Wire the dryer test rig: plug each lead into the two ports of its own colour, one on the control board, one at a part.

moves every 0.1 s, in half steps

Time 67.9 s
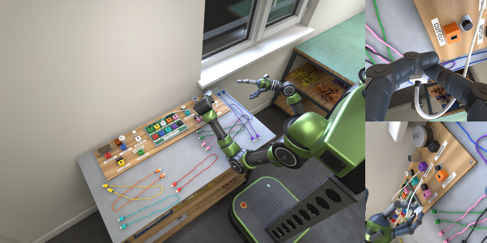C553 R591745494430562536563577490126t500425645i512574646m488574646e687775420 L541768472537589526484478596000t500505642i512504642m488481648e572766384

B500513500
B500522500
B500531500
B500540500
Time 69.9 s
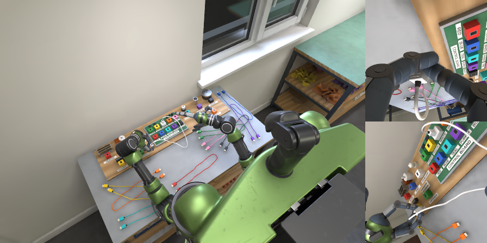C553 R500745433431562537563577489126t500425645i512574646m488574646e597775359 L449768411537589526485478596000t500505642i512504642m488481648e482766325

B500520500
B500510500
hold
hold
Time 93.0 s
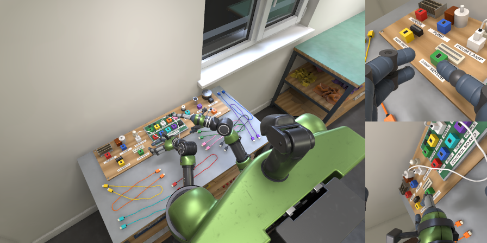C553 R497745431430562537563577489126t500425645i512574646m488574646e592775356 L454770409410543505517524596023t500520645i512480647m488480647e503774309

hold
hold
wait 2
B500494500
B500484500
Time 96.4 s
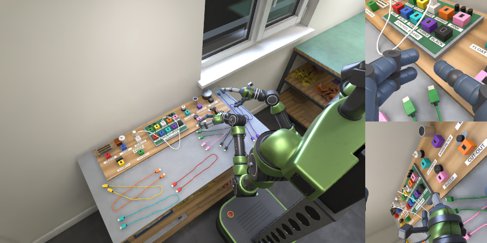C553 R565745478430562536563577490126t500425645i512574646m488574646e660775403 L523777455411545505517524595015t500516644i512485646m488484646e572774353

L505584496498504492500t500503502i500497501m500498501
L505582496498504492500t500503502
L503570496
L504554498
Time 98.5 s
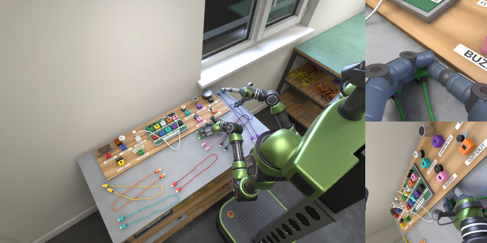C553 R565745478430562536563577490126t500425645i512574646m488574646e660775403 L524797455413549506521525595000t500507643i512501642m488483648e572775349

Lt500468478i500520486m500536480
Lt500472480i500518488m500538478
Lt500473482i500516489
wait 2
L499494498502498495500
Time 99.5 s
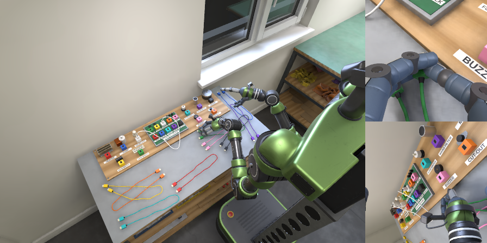C553 R565745478430562536563577490126t500425645i512574646m488574646e660775403 L524792454421561504519518596000t500506642i512503641m488483648e571775350

L500448496511490457500t500485493i500507496m500530485
L498450496513490456500t500490496i500503498m500525488
L498454496512490455500t500491497i500502499m500524489
L496456497513490456500t500490496
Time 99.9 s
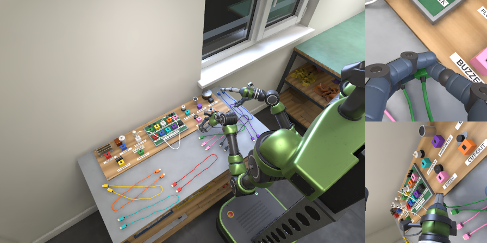C553 R565745478430562536563577490126t500425645i512574646m488574646e660775403 L524784454438579505517506598000t500508644i512502642m488483648e570774355

L496456497511490457500
L495458498510490455500
L495458498510490455500
L493462499512492455500
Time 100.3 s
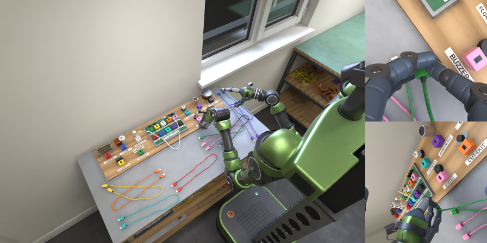C553 R565745478430562536563577490126t500425645i512574646m488574646e660775403 L524778454460591508511497599000t500508644i512502642m488484648e566772361

L492464502512492455500
L490468502510492455500
L488472503510492455500
L486474507510492455500
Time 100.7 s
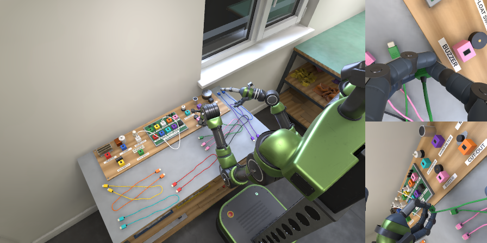C553 R565745478430562536563577490126t500425645i512574646m488574646e660775403 L523773455485598512505488599000t500508644i512502642m488484648e560770366

L484476508510490455500
L483478510510490455500
L483480510510492455500
L483482510510492455500
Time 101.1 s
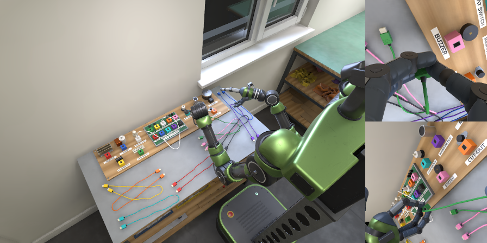C553 R565745478430562536563577490126t500425645i512574646m488574646e660775403 L520770457510598518496482598000t500508644i512502642m488484648e553768369

L483482510511492457500
L483484510510492460500
L486484509510494464500
L489488505507496472500
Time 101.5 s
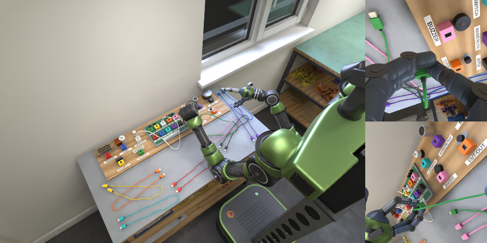C553 R565745478430562536563577490126t500425645i512574646m488574646e660775403 L518767459531592524487479597000t500508644i512502642m488484648e547766371

L493490503506496480500
L495492503503498488500
L498496501
hold
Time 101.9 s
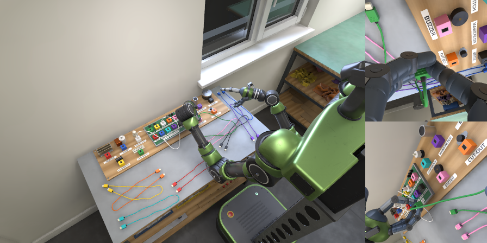C553 R565745478430562536563577490126t500425645i512574646m488574646e660775403 L517766460538589526484479596000t500508644i512502642m488484648e545765371

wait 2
Lt500490496m500524488
B500502500
B500511500
B499524500
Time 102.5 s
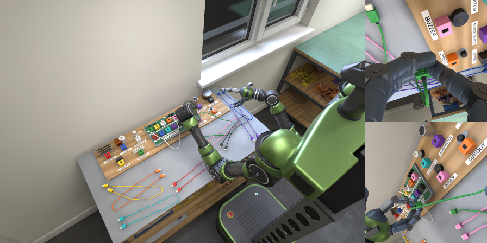C553 R564745477430562536563577490126t500425645i512574646m488574646e659775402 L516766459537589526484479596000t500509644i512502642m488484647e544765370

B499537500
B499547500
B499556500
B499562500
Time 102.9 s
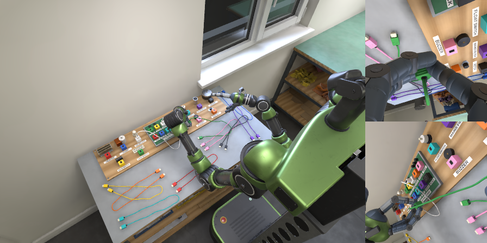C553 R548745466430562536563577490126t500425645i512574646m488574646e644775391 L500766448538589526484479596000t500509644i512502642m488484647e528765359

B499565500
B498564500
B498561500
B499555500
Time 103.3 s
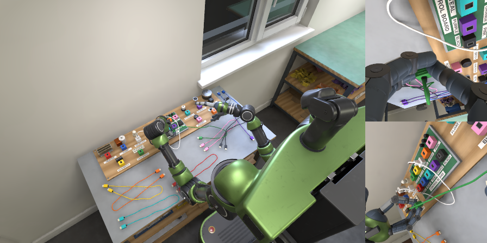C553 R526745450430562536563577490126t500425645i512574646m488574646e621775375 L478766432538589526484479596000t500509644i512502642m488484647e506765343

B499547500
B499536500
B499524501
B500511501
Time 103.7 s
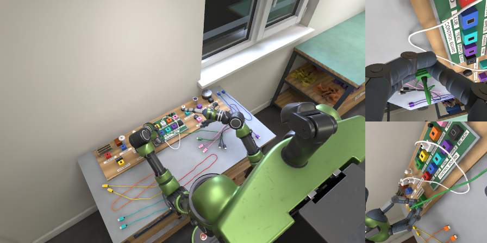C553 R512745440430562536563577490126t500425645i512574646m488574646e608775366 L464766422538589526484478596000t500509644i512502642m488484647e493765334

hold
hold
hold
hold
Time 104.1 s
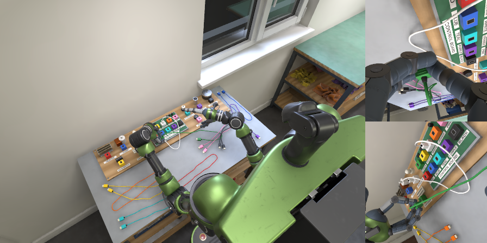C553 R513745441430562536563577490126t500425645i512574646m488574646e608775366 L465766423538589526484479596000t500509644i512502642m488484647e492765333

hold
hold
hold
hold
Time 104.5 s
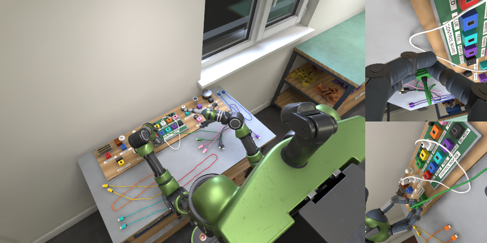C553 R512745440430562536563577490126t500425645i512574646m488574646e607775366 L464766422538589526484479596000t500509644i512502642m488484647e492765333

hold
L490496511
L478492528503502501500
L460488550504504503500
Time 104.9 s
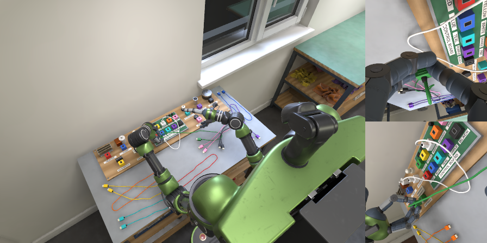C553 R512745440430562536563577490126t500425645i512574646m488574646e607775366 L463766424538589526485478596000t500509644i512502642m488484647e491764335

L448488567504506503500
L438496580
L437506587503500501500t500488494i500505497m500525487
L438520589t500484492i500508495m500528485
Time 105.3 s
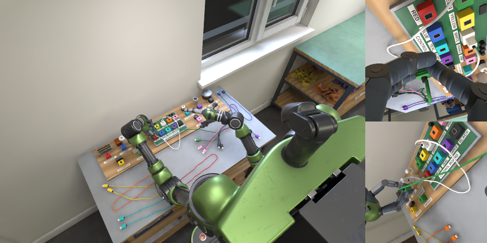C553 R512745440430562536563577490126t500425645i512574646m488574646e607775366 L453765437538589526487477597000t500509644i512502642m488484647e483756344

L441534585500496500500t500480490i500510494m500531483
L448544573t500477487i500512492m500533481
L459550559498494501500t500473484i500514491m500536479
L476548538t500471481i500516489m500538476
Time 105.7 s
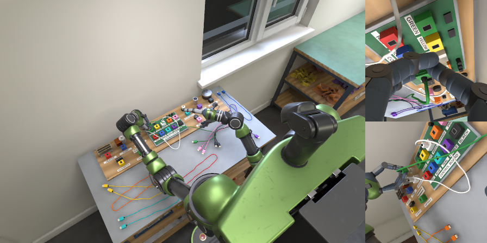C553 R512745440430562536563577490126t500425645i512574646m488574646e608775366 L444772450538589526486478596000t500508644i512505641m488484647e477747352

L487542519
L496526506m500539476
L500514500500500500500t500476487i500511493m500536479
L502504499t500482491i500507495m500532482
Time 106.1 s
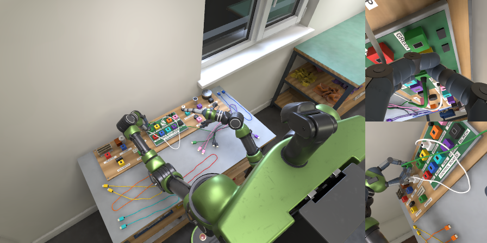C553 R512745440430562536563577490126t500425645i512574646m488574646e608775366 L442778453537589526484478596000t500508643i512505640m488484647e477745354

Lt500487495i500503498m500528485
Lt500491497i500499500m500525488
hold
hold
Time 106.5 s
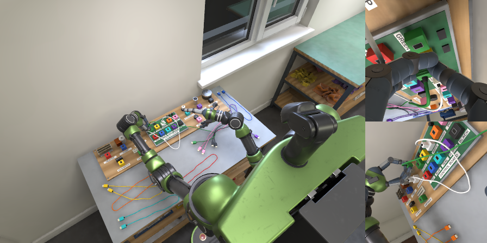C553 R512745440430562536563577490126t500425645i512574646m488574646e608775366 L442778453537589526484478596000t500510645i512503641m488485647e477745354

hold
Lt500488495i500502499m500523488
hold
hold
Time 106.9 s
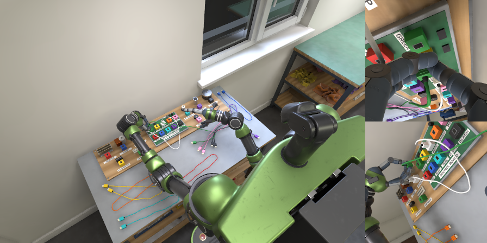C553 R512745440430562536563577490126t500425645i512574646m488574646e608775366 L442778453537589526484478596000t500510645i512503641m488485647e477745354

L501504497500502496500
L499510498500502491500
L500516500500504487500
L500518500500504487500
